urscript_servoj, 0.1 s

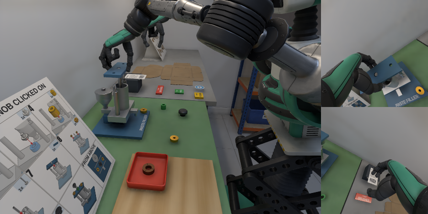R joints 122 51 -84 96 -103 85 -133, 590 -213 271, 0 0 -100, 100 -5 0, 42, tips 15 18 124, 24 75 125, 6 76 125, -10 40 66, -22 39 59. L joints 131 24 -105 81 82 -73 64, 644 66 233, 3 0 -100, -99 -11 -3, 50, tips 15 -14 124, 23 -79 126, 6 -79 125, -10 -42 56, -22 -41 51. Torso joints 181. Base. Camera 358 685 422, 19 -87 -46, -98 -22 2
servoj([2.1335, 0.8977, -1.4701, 1.6815, -1.7891, 1.4879, -2.3151]) # right
rq_move(143) # right
set_thumb([0.015, 0.018, 0.124]) # right
set_index([0.024, 0.075, 0.125]) # right
set_middle([0.006, 0.076, 0.125]) # right
set_ring([-0.010, 0.040, 0.066]) # right
set_little([-0.022, 0.039, 0.059]) # right
servoj([2.2781, 0.4266, -1.8288, 1.4076, 1.4289, -1.2810, 1.1192]) # left
rq_move(121) # left
set_thumb([0.015, -0.014, 0.124]) # left
set_index([0.023, -0.079, 0.126]) # left
set_middle([0.006, -0.079, 0.125]) # left
set_ring([-0.010, -0.042, 0.056]) # left
set_little([-0.022, -0.041, 0.051]) # left
set_torso([0.181])
set_base([0.000, 0.000, 0.0000])

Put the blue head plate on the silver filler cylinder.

servoj([2.1364, 0.8972, -1.4686, 1.6811, -1.7880, 1.4905, -2.3156]) # right
set_index([0.024, 0.076, 0.125]) # right
set_ring([-0.010, 0.041, 0.066]) # right
set_little([-0.021, 0.039, 0.059]) # right
servoj([2.2771, 0.4308, -1.8698, 1.4349, 1.4219, -1.2428, 1.1513]) # left
rq_move(160) # left
set_thumb([0.016, -0.036, 0.120]) # left
set_index([0.022, -0.067, 0.124]) # left
set_middle([0.006, -0.068, 0.123]) # left
set_ring([-0.010, -0.043, 0.056]) # left
set_little([-0.021, -0.041, 0.052]) # left
set_torso([0.180])
set_base([0.000, 0.000, -0.0001])
